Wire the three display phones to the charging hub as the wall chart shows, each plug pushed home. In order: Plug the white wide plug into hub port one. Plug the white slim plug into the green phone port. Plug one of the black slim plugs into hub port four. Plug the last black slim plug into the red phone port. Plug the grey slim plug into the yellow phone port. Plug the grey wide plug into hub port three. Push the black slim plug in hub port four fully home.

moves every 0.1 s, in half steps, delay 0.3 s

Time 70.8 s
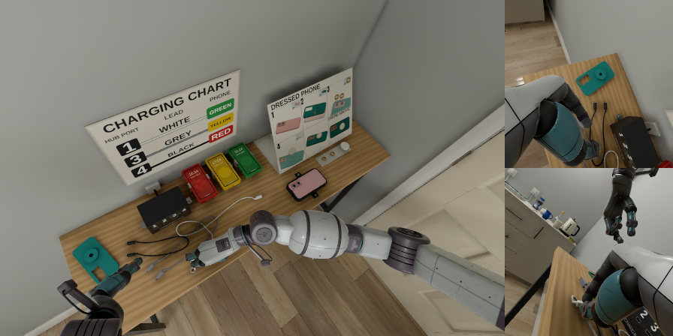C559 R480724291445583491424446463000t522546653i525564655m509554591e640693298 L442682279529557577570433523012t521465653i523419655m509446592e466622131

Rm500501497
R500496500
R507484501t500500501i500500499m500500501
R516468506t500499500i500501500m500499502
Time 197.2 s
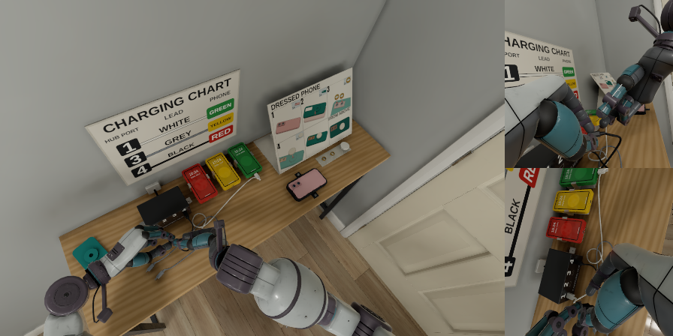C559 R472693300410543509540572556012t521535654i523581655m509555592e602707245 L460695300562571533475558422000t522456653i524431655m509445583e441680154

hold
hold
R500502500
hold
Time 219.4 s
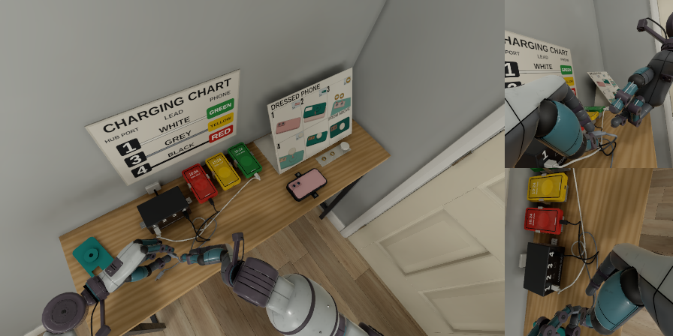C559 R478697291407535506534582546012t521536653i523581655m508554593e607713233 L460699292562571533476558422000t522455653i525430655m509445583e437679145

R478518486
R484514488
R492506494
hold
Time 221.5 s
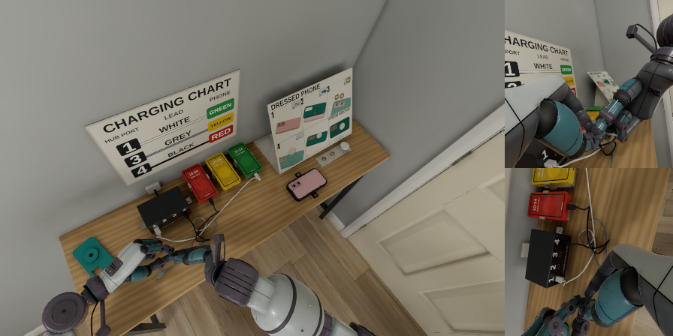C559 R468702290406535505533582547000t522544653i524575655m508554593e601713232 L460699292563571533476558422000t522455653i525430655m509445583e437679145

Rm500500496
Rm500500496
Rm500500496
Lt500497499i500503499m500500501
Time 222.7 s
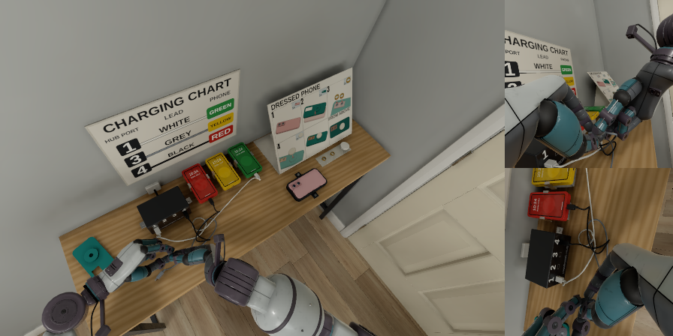C559 R468702290406535505533582547000t522545653i524573655m509555580e601713232 L460699292563571533476558422000t522457654i525428655m509445583e437679145

Lt499503500m500500503
Lm500500503
Lm499500503
L497496500
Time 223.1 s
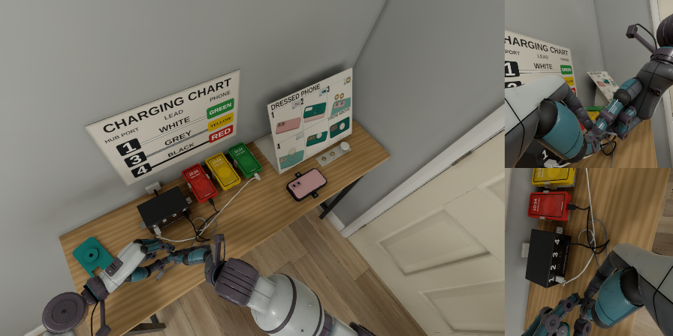C559 R468702290406535505533582547000t521545653i524573654m509556579e601713232 L460699292563571533476558422007t522462654i524423655m509446586e437679145

L483482492m500500503
R504500501501500498500 L469466484m500500503
R522500507510502493500 L468464483
R545502514523506487500e537500511 L475472486499500502500
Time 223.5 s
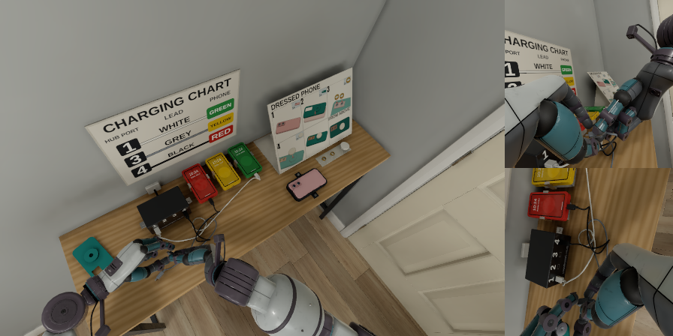C559 R468702290406535505533582547000t521545653i524573654m509556579e601713232 L460699292563571533476558422009t521463654i524421655m508446590e437678145

R558502520529510485500e546500513 L486486489494496501500
R560502521531512483500e544500511 L495494491492492501500
R558504520530512480500e540498511 L501504488484484501500
R555504517529510479500e539496512 L502508484477478500500
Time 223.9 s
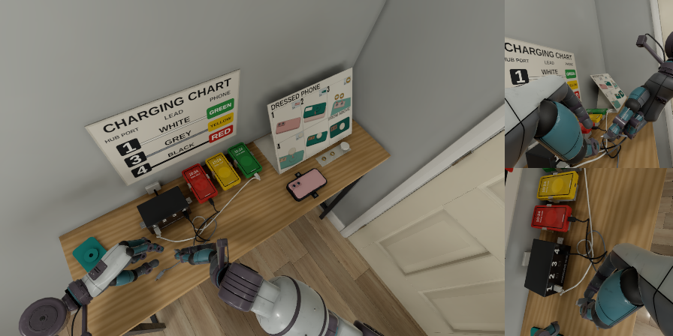C559 R473702292408539509538576553000t521545653i524573654m509556579e605713233 L454692288562571533476558422009t521463654i524421655m508446592e434675143

R555502520529510479500e537494511 L502512481476474499500
R554504519527512481500e534496508 L503514482476470499500
R540504513519510485500e525496507 L506516482476470499500
R524502508512506491500 L505514481477470500500
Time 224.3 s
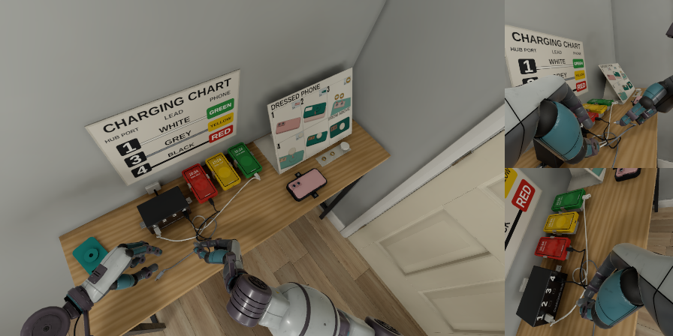C559 R487703297417548527553554565000t521545653i524573654m509556579e615712236 L453693285558576531486546412009t521463654i524421655m508446592e430671137

L503512482479468501500
L503516482477468500500
R500500500 L505514481480468500500
L503512482481468498500
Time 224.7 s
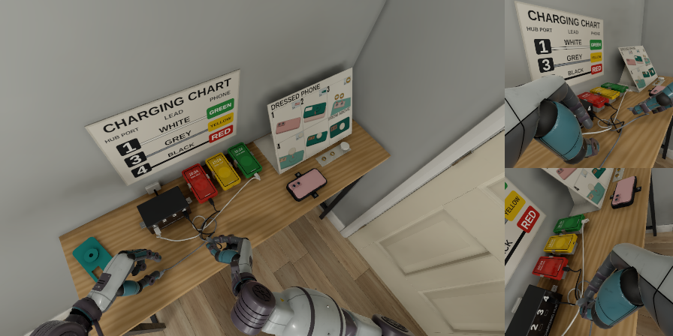C559 R495704300423551538561541568000t521545653i524573654m509556579e620711237 L454696282552580529504532405009t521463654i524421655m508446593e424661129

L506514482483466499500
L505516484482466501500
L505514484484464501500
L505514484486464502500
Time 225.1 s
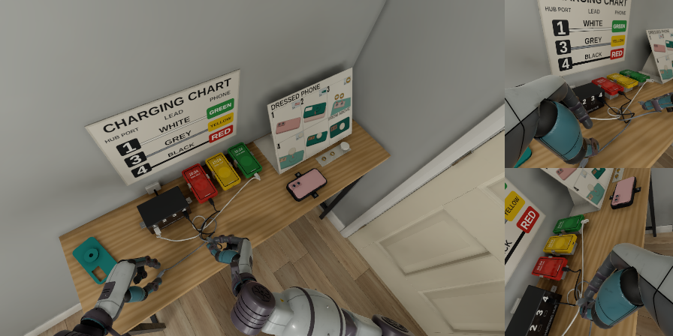C559 R495704300423551538561541568000t521545653i524573654m509556579e621711237 L454700278546584529529516406009t521463654i524421655m508446593e421655124

L506516482488464503500
L506516482488464503500
L505520481489462501500e518532506
L506522482490462503500e520532510
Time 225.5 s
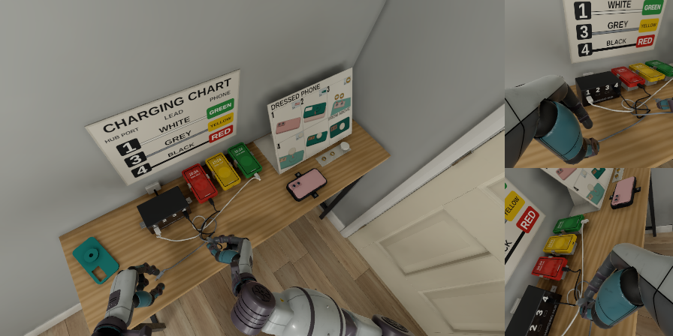C559 R495704300423551538561541568000t521545653i524573654m509556579e621711237 L455702275539587530550508414009t521463654i524421655m508446593e423660122

L505524484490462503500
L505524484489462504500
L506530482489462504500
L508528483492466504500
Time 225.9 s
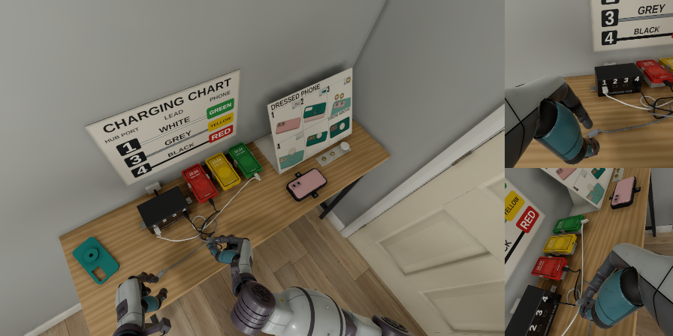C559 R495704300423552538561541568000t521545653i524573654m509556579e620711237 L456707270528590534574502432009t521463654i524421655m508446593e427667122

L506518489495478504500
hold
hold
hold
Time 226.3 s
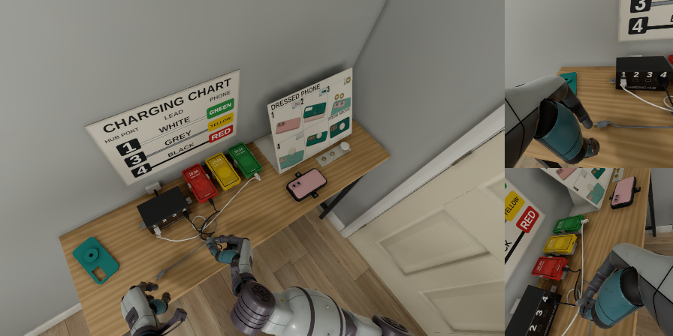C559 R495704300423552538561541568000t521545653i524573654m509556579e620711237 L456712267518592535588501453009t521463654i524421655m508446593e433675126

hold
hold
L490512523500498500500
L477524543500494500500e508510539
L474532550500494500500
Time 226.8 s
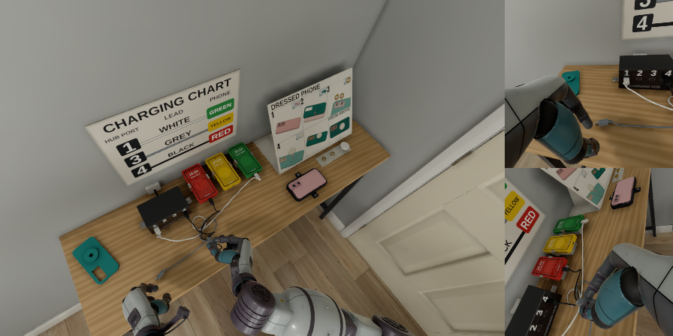C559 R495704300423552538561541568000t521545653i524573654m509556579e620711237 L456713267516593534589501455009t521463654i524421655m508446593e434676127

L476530544500494500500
L486528532
L492528517
L498530506
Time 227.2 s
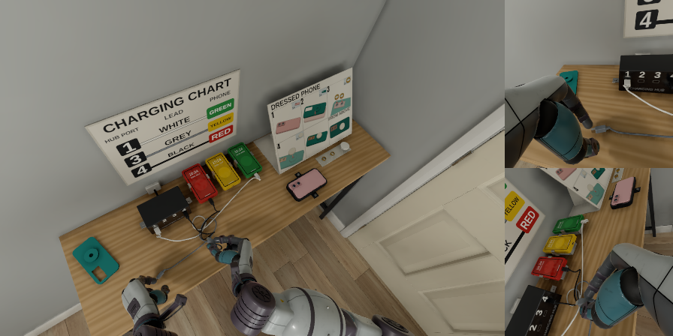C559 R495704300423552538561541568000t521545653i524573654m509556579e620711237 L452717274516593534590501457009t521463654i524421655m508446593e435678133

L500528500
Rt502510497 L500518500
hold
hold
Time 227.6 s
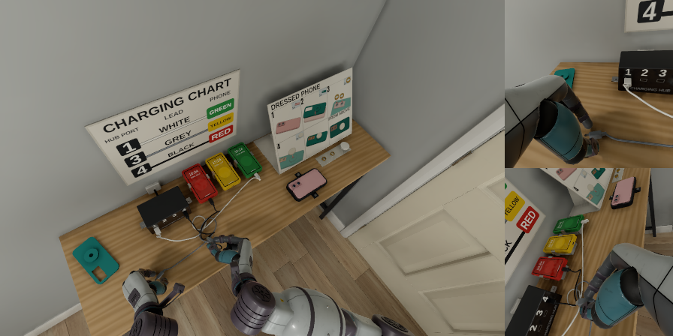C559 R495704300423552538561541568000t521545653i524573654m509556579e620711237 L450723278515593534591500459009t521463654i524421655m508446593e438681136

hold
L498504503
L496504502t500498500i500503500
L496504502t500494500i501507500
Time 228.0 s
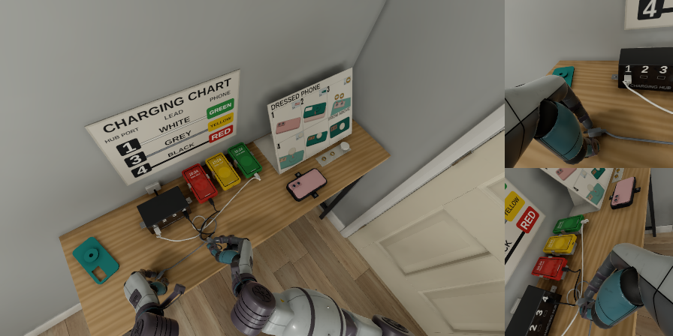C559 R495704300423551538561541568000t522545653i524573654m509556579e620711237 L450724278515592535591500459009t522463654i524421655m508446593e438681136

hold
Lt500493499i501507499
Lt499493499i500507499
Lt499494499i500506500
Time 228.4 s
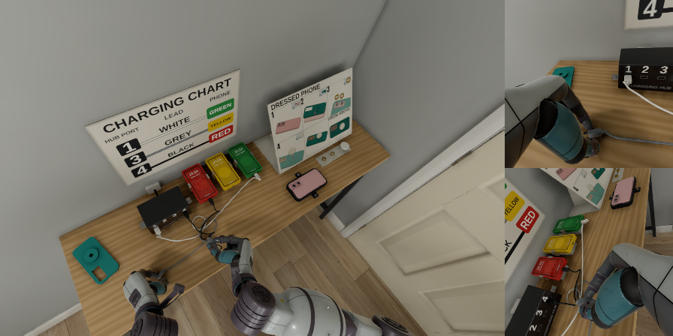C559 R495704300423551538561541568000t522545653i524573654m509556579e620711237 L450724278516592535591500459007t522462654i524424656m508446593e438681136

Lt499499500i500501500
Lt500496498i501503498m500500499
Lt500492497i501507497m500501496
Lt500490497i502508497
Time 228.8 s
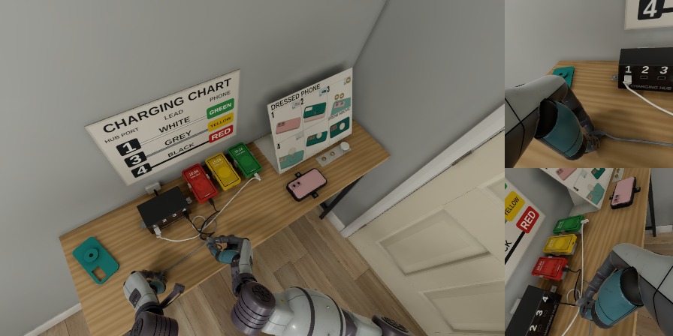C559 R495704300423551538561541568000t522545653i524573654m509556579e620711237 L450724279515592535591500459000t522457654i524431656m508446593e438681136

Li501508497m500500496
Lm500500496
Li501508497m500500496
Lm500500496
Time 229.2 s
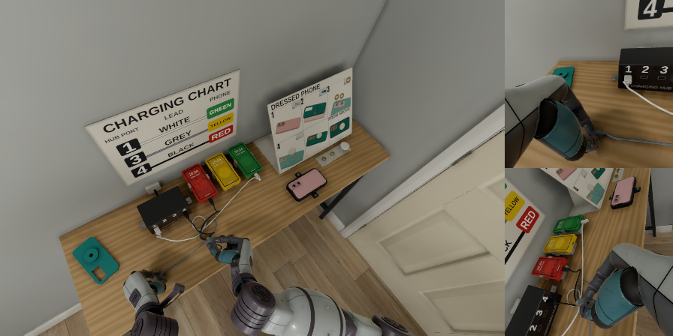C559 R495704300423551538561541568000t522545653i524573654m509556579e620711237 L450725279515592535591500459000t523456653i525431655m508446589e438681136

hold
L499500502m500500496
L499484502500502500500e489488501
L497464500500506500500t500493498i501507498m500499497
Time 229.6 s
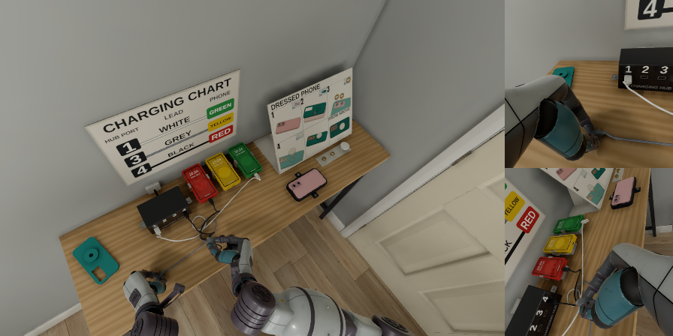C559 R495704300423551538561541568000t522545653i524573654m509556579e620711237 L450724279515592535591501459000t523456653i525431654m508446585e438681136

L496450499501514498500t500494498i501506498m500499498
L500450500502524497500t500497499i501503499m500499499
L499454502505532496500i501504499m500500501
R502500501501500498500 L499460504506536495500t500495499i501505499m500500502
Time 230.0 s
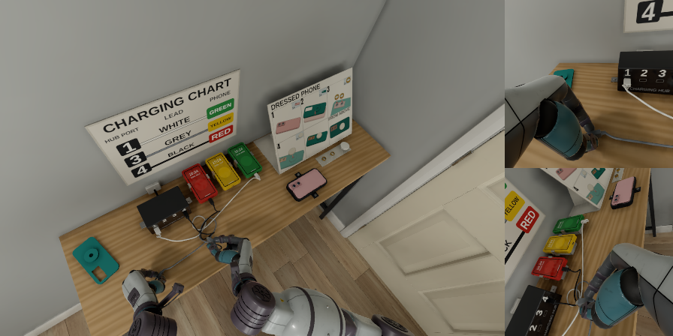C559 R495704300423551538561541568000t522545653i524573654m509556579e620712237 L449721279516592535590501457000t522456653i525431655m508446581e436679136

R507502508502504497500 L501470508506538495500t500494499i500506498m500500501e470458480
R514502518506508495500 L503478512508538496500t500493498i500507497m500499499e474462488
R519504525508510493500 L506486515510536497500t500492498i501508497e479468489
R520504526508510493500 L509490515512536497500t501491497i502509497m500500498
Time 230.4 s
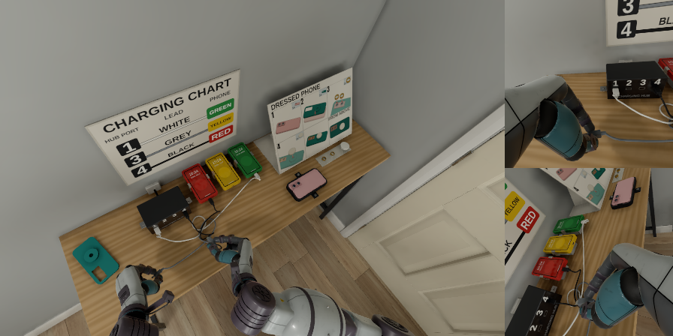C559 R495704300423552538561540568000t522545653i524573654m509556579e620711237 L450712279525591533579500439000t522456653i525431655m508445581e431672132

R520500526508510493500 L509488515512536497500
R520502526508512493500 L508490516512536497500
R520504526508512493500e500496510 L508490516514536498500t501492498i501509497
R518504526508510493500 L506490515517536498500
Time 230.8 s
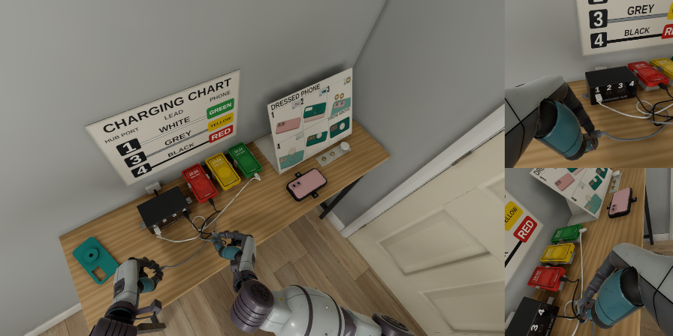C559 R499705305428553545567534566000t522545653i524573654m509556579e621711238 L452708282534589530561504421000t522455653i525431654m508444580e426665131

R518504529508510493500 L508492516517534498500
R516506528505512494500 L508490516518532499500
R516506528505512494500 L508490516520532500500
R514506528506510495500 L508492516520532500500
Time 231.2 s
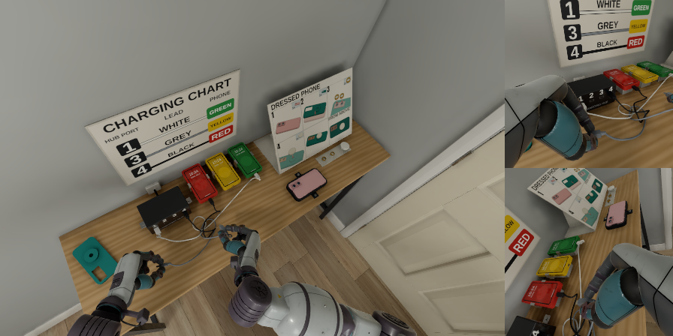C559 R503705310434553553573528563000t522545653i524573654m509556579e621710240 L454706285541587529541510409000t522455653i525431655m508445579e423660132

R512508530506510495500e496494512 L509492517520532500500
R512506530505510494500e493492515 L509490517521532499500
R513506533505510494500e490492513 L508490516523530500500
R511508531505510494500e490496510 L511494516523530500500
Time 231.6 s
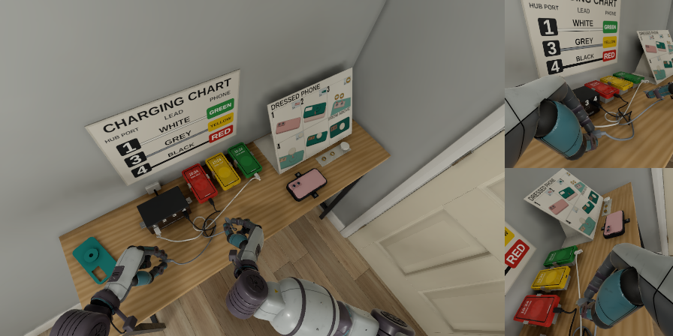C559 R507706317441554561579521558000t522545653i524573654m509556579e620710241 L456703288548583529515524404000t522455653i525431654m508445579e422658135

R510508530504510495500e488496509 L511492516524528498500
R511508529504510495500 L511492516526528500500
R509504525504508495500 L509490515526528500500
R506504515502506497500 L509494515526524500500
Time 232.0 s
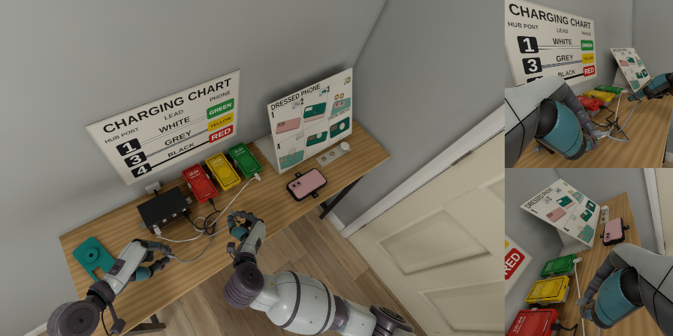C559 R510708323447554566583516553000t522545653i524573654m509556579e618708244 L458701291554579530497538407000t522455653i525431654m508445579e427666140

R502502507 L505498509516514499500
L503500502506506499500
Lt502493498i501507498
Lt501496499i500504499
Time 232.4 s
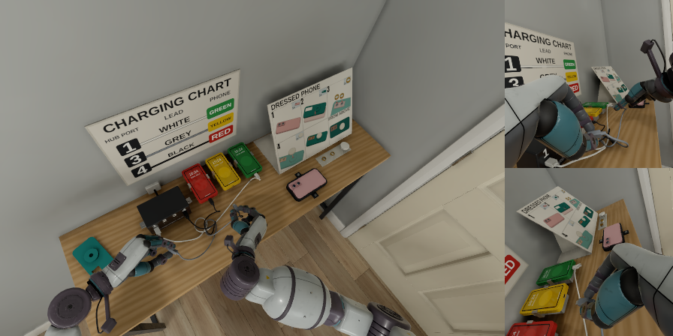C559 R512709329454554571587512548000t522545653i524573654m509556579e616708245 L461699295561572533477556420000t522455653i525431654m508445579e435676147

L500500500t501497499m500500502
Lm500500503
Lm500500504
hold
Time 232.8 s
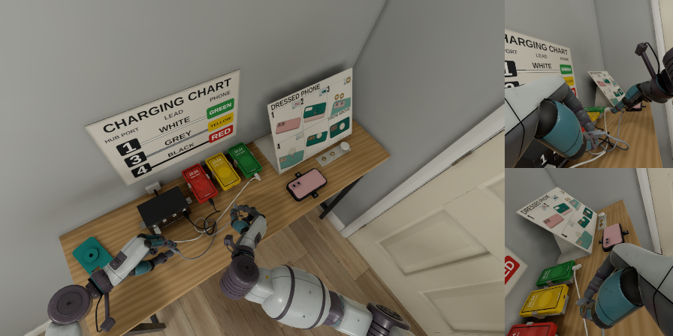C559 R512709329454554571587512547000t522545653i524573654m509556579e616708245 L461699295562571533475558422000t522455653i524430655m508445579e436677149

hold
hold
hold
Rt503509497i502488496
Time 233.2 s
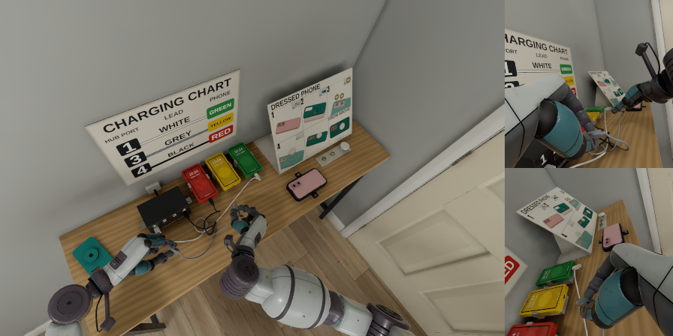C559 R512709330454554571587512547000t522545653i524573654m509556579e616708245 L461699295562571533475558422000t522456653i524431655m508445583e436677149

hold
R502504507
R504510518501500498500
R505514526502502497500
R504516531
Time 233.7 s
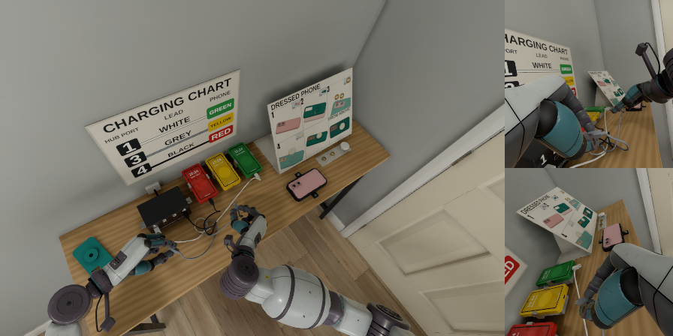C559 R512709330454554571587512547000t523544653i525572654m509556579e616708245 L461699295562571533475558422000t522456653i524431655m508445583e436677149

R504516528501502498500
R504516528501502498500e500492513
R504516528502502497500t500510498
R505516529
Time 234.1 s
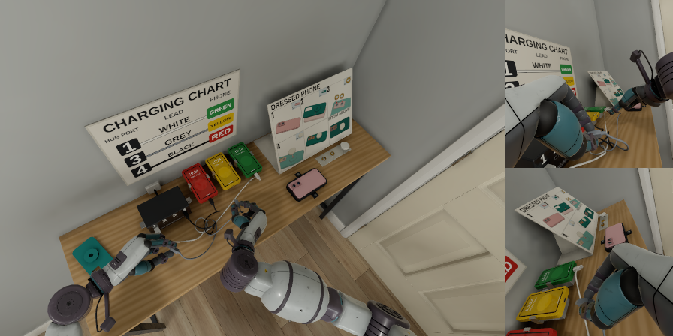C559 R513712334455553572588510547000t523544653i525572654m509556579e616707246 L461699295562571533475558422000t522456653i524431655m508445583e436677149

R506516528501502498500
R505514529501502498500
R503512522
hold
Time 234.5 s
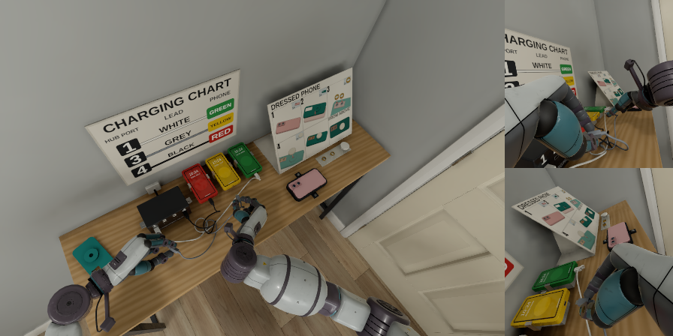C559 R514716341458553573589508545000t522544653i525572654m509556579e615706248 L461699295562571533475558422000t522456653i524431655m508445583e436676149

hold
hold
R500500500
Rt502511497i501489497
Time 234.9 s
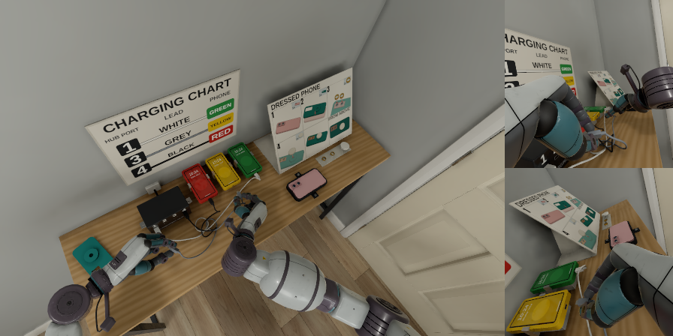C559 R515718345459553574589507545000t522544653i525572654m509556579e615705249 L461699295562571533475558422000t522456653i524431655m508445583e436677149

hold
hold
hold
R494504511501498498500t502512496i502487496
R487508523501496496500t502514496i502486495
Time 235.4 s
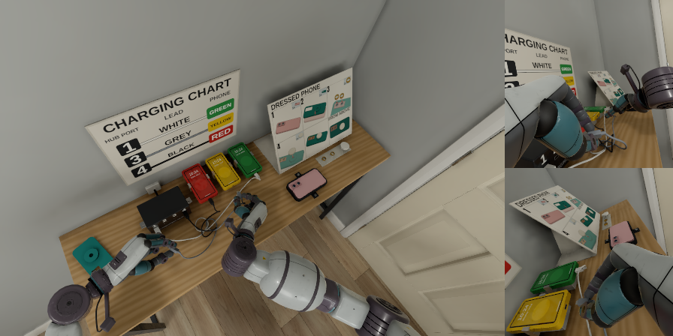C559 R515718345459553574589507545000t522544653i524572655m509556579e615705249 L461699295562571533475558422000t522456653i524431655m508445583e436677149

R484510531501496496500t502515495i502484494e488488519
R486510527501496496500
R492506517
hold
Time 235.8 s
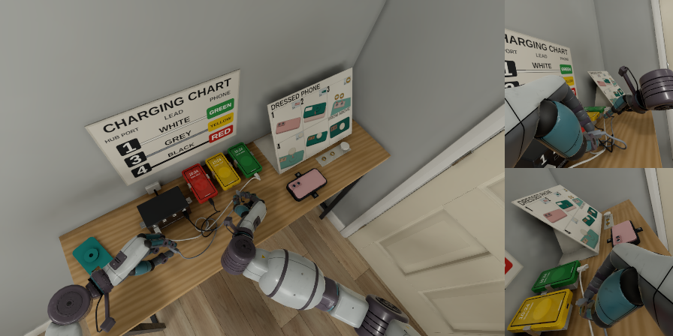C559 R514718347458554573589506546000t522544653i524572655m509556579e614705250 L461699295562571533475558422000t522456653i524431655m508445583e436677149

hold
hold
hold
hold
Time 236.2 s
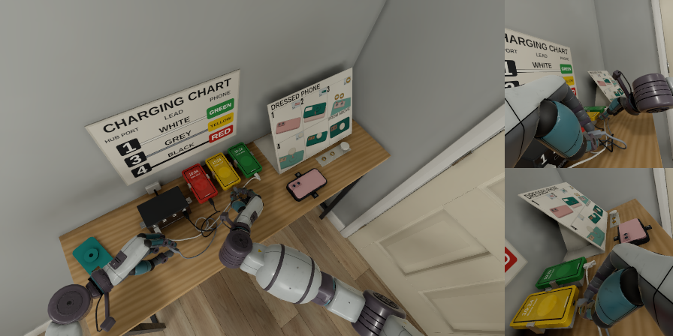C559 R512720351458554573588504548000t522544653i524571655m509556579e612703252 L461699295562571533475558422000t522456653i524431655m508445583e436677149

hold
hold
hold
R499500502499500502500
R499500504499498502500
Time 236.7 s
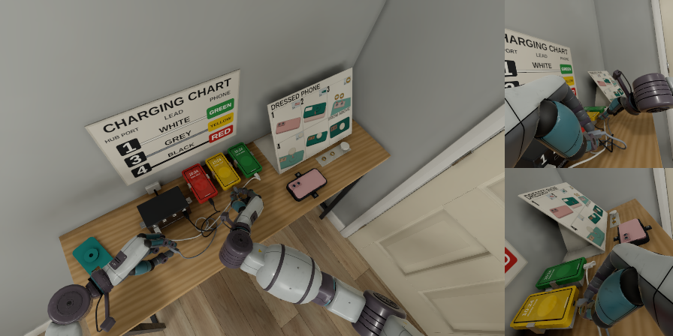C559 R512720351458554573588504548000t522544653i524571655m509556579e612703252 L461699295562571533475558422000t522456653i524431655m508445583e436677149

R498500506
R498500506
R494500508
R493500510
R493502510
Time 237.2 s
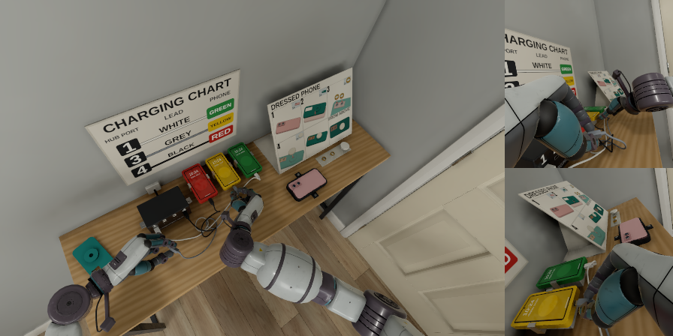C559 R512720352457554572587505548000t522544653i524571655m509556579e612703253 L461699295562571533475558422000t522456653i524431655m508445583e436677149

R494502508
hold
hold
R492502507500504500500
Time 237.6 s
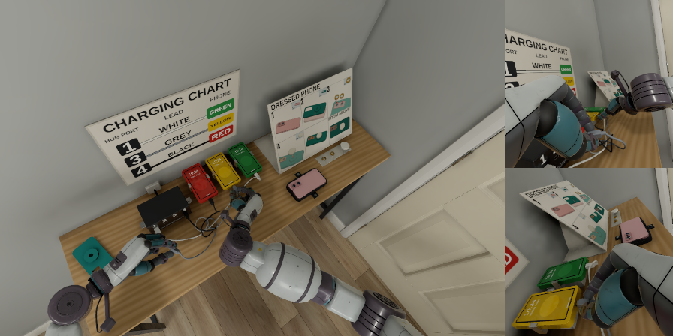C559 R511720352457554572587505548000t521544653i524571655m509556579e611703253 L461699295562571533475558422000t522456653i524431655m508445583e436677149

R490502507502508501500
R490502510502508501500
R490504513
hold
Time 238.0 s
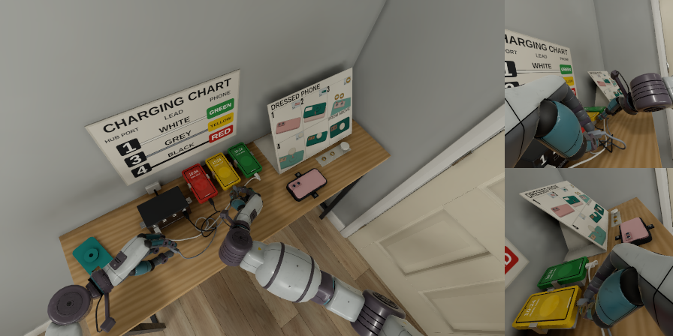C559 R511720352458554573588505547000t521544653i524572655m509556579e611703253 L461699295562571533475558422000t522456653i524431655m508445583e436677149

R493504512
hold
Rt506514496
hold
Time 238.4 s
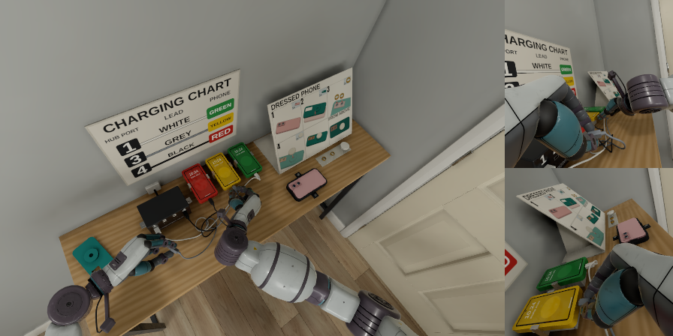C559 R510719353460554575590505544000t520545653i524572655m509556579e608703252 L461698295562571533475558422000t522456653i524431655m508445583e436677149

hold
R491504511498502503500
R491504511495502506500
R491504511496502505500
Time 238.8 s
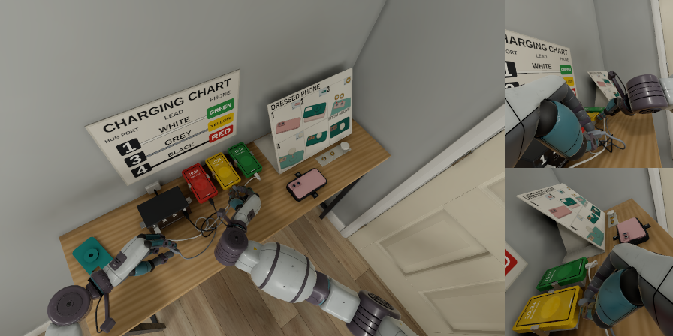C559 R510720353460554575590505544000t520545653i524572655m509556579e608703252 L461698295562571533475558422000t522456653i524431655m508445583e436676149

R491502511
hold
hold
R493504510
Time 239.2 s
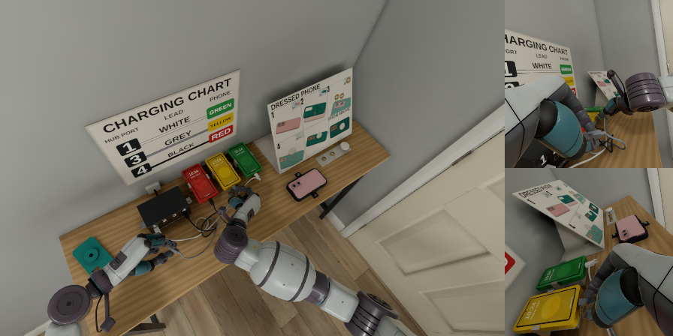C559 R510720353460554574590508543000t521545653i524572655m509556579e607703252 L461699295562571533475558422000t522456653i524431655m508445583e436677149

hold
hold
hold
hold
